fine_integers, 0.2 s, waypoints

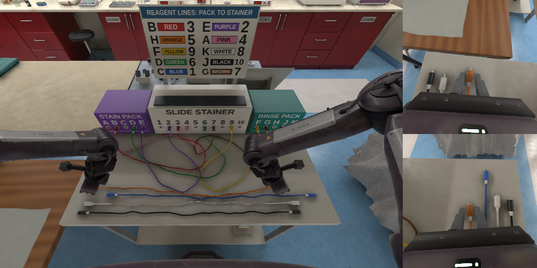R 410 -313 23, 8 -57 -82, -99 -14 0, 24. L 403 432 23, -1 58 -82, 100 2 0, 24. Base. Head 0 50. Camera 133 1 662, 64 0 -77, 0 -100 0
40975,-31316,2310,20179,-17456,6319,2411,40302,43183,2311,-18488,-18897,-5876,2410,0,0,0,-13,8740

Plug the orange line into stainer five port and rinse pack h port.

40987,-31357,1757,20205,-17435,6347,2411,40316,43242,1705,-18508,-18893,-5894,2410,-19,-5,-2,12,8734
